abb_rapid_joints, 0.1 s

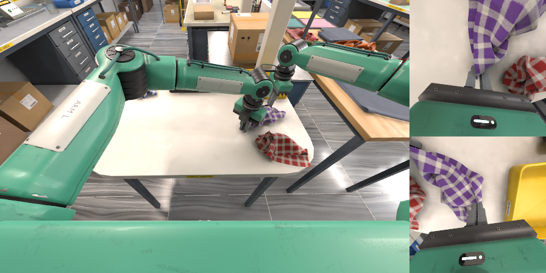R joints 96 45 -100 86 95 -84 -55, 663 -297 52, 0 1 -100, 100 9 0, 2. L joints 96 -6 -104 77 98 -77 39, 543 -167 12, 0 0 -100, -67 -74 0, 10. Torso joints 525. Base. Head 0 52. Camera 130 -2 489, 61 0 -79, 0 -100 0
T_ROB_R: MoveAbsJ [96.5,45.2,-100.1,86.2,94.9,-84.5,-54.8], vmax, fine, tool0;
T_ROB_R: g_MoveTo 1.8;
T_ROB_L: MoveAbsJ [95.7,-5.9,-103.6,77.1,98.5,-77.4,39.3], vmax, fine, tool0;
T_ROB_L: g_MoveTo 10.3;
Set_torso [525.0];
Set_base [0.0,0.0,0.0];
Set_head [0.0,52.0];

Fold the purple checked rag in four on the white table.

T_ROB_R: MoveAbsJ [96.5,45.2,-100.0,86.2,95.0,-84.6,-54.8], vmax, fine, tool0;
T_ROB_R: g_MoveTo 0.0;
T_ROB_L: MoveAbsJ [95.7,-5.9,-103.6,77.2,98.4,-77.5,39.3], vmax, fine, tool0;
T_ROB_L: g_MoveTo 5.9;
Set_base [0.0,-0.1,0.0];
